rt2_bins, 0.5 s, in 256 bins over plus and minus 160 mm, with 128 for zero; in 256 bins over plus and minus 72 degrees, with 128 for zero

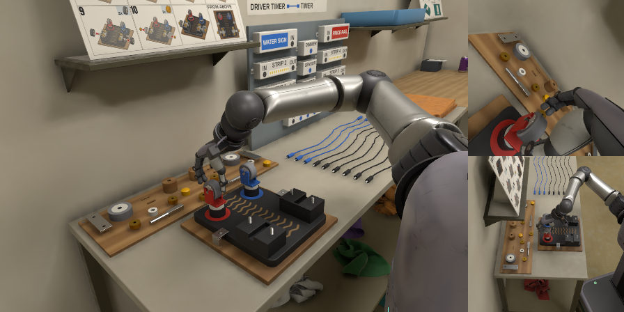R 472 -228 97, -1 -2 -100, 94 -34 0, 53, tips 13 6 105, 19 72 106, 6 71 105, -8 35 52. Base. Camera 173 306 426, 38 -83 -40, -92 -40 -5

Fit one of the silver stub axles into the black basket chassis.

0 128 129 160 128 128 128 88 128 128 128 128 128 128 128 128 128 128 127 129 128 128 128
